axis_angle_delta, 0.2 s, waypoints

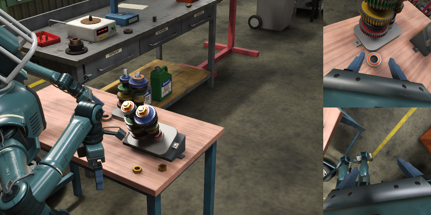R 279 -348 224, -1 0 -100, 0 -100 0, 110. L 431 374 66, 71 -14 -69, -18 -98 1, 69. Base. Camera 150 -1395 985, 27 84 -46, 95 -32 -2

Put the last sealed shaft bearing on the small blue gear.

right position: 0.0 0.0 0.0
left position: 1.0 0.2 -1.7
base: 0.0 0.0 0.0
